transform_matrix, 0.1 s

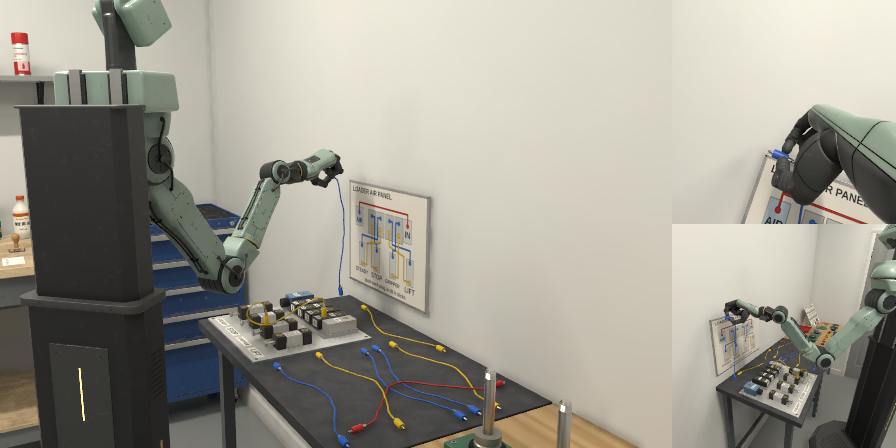R 789 -254 406, 76 -29 -59, 40 -51 76, 0, tips 24 43 129, 25 70 130, 8 54 76, -14 52 67. Base. Camera -1187 -768 651, 95 24 -19, 25 -97 0
matrix: 0.522 0.396 0.756 0.789 0.809 -0.511 -0.291 -0.254 0.271 0.763 -0.587 0.406; gripper: 0.000; thumb: 0.024 0.043 0.129; index: 0.025 0.070 0.130; middle: 0.008 0.054 0.076; ring: -0.014 0.052 0.067
base: 0.000 0.000 0.000

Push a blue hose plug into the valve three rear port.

matrix: 0.519 0.396 0.757 0.797 0.810 -0.510 -0.289 -0.247 0.272 0.764 -0.586 0.405; thumb: 0.025 0.050 0.125; index: 0.026 0.063 0.127; ring: -0.014 0.051 0.067
